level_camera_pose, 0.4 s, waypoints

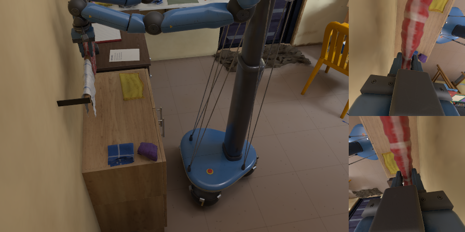R -423 852 1420, 1 100 0, -98 1 -18, 28. L -393 851 1257, 0 100 0, 99 0 17, 28. Base. Camera 2124, 1 71 71, 100 -1 0
R394713605501600500402501482028 L402713564500600500599500517028 B500500500

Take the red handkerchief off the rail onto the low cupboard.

R395712605500600500402500482025 L403712564500600500599500517025
